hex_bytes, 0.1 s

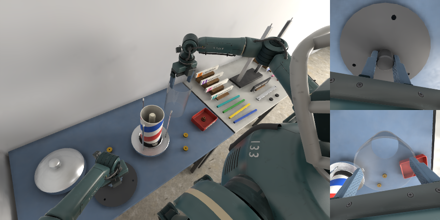R 138 531 616, 0 100 0, 83 0 55, 100. L -128 740 199, -1 100 1, 83 1 56, 31. Base. Camera 766, 9 77 63, 99 -11 0

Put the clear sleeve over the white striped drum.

7E87E06DD800800800081800800800800800800CE7800800800
